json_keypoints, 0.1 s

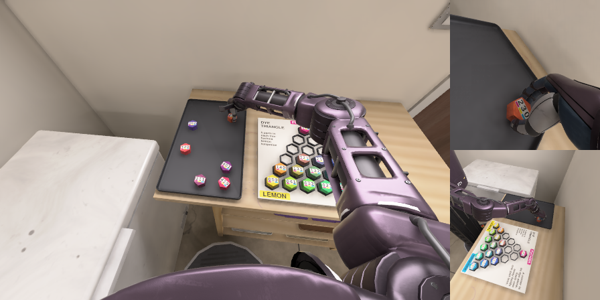R 655 -82 874, 0 0 -100, 99 14 0, 31, tips 13 17 104, 20 61 105, 5 61 105, -8 34 54, -18 33 49. Base. Camera 124 -8 1386, 57 -4 -82, -8 -100 0
{"arm": {"points": [654.9, -81.9, 993.8, 629.3, -85.5, 873.9, 680.3, -78.2, 873.8], "thumb": [12.8, 17.2, 104.4], "index": [19.8, 61.4, 105.1], "middle": [5.3, 61.2, 105.2], "ring": [-8.4, 33.6, 54.0], "little": [-18.0, 33.0, 48.8]}, "base": [0.0, 0.0, 0.000]}

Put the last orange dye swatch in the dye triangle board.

{"arm": {"points": [655.0, -81.8, 1007.1, 636.9, -84.3, 887.1, 672.9, -79.1, 887.1], "thumb": [13.5, 31.0, 101.7], "index": [19.1, 55.0, 104.3], "middle": [5.2, 53.9, 103.7], "ring": [-8.8, 33.6, 52.2], "little": [-17.0, 33.0, 46.8]}}
